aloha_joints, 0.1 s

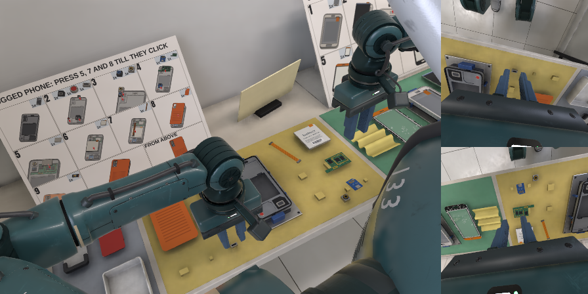R joints 84 56 -89 121 -94 88 -115, 381 -212 931, 0 0 -100, 0 100 0, 26. L joints 83 39 -102 123 77 -79 82, 341 114 865, 0 0 -100, 7 100 0, 22. Torso joints 392. Base. Camera 39 223 1422, 66 -26 -70, -47 -87 -13
[1.454, 0.673, -1.782, 2.145, 1.338, -1.382, 1.434, 0.20, 1.474, 0.985, -1.555, 2.120, -1.646, 1.543, -2.006, 0.24, 0.392, 0.000, 0.000, 0.000]

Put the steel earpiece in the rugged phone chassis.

[1.431, 0.674, -1.797, 2.139, 1.305, -1.366, 1.436, 0.22, 1.474, 0.984, -1.555, 2.120, -1.646, 1.543, -2.006, 0.24, 0.392, 0.000, 0.000, 0.000]
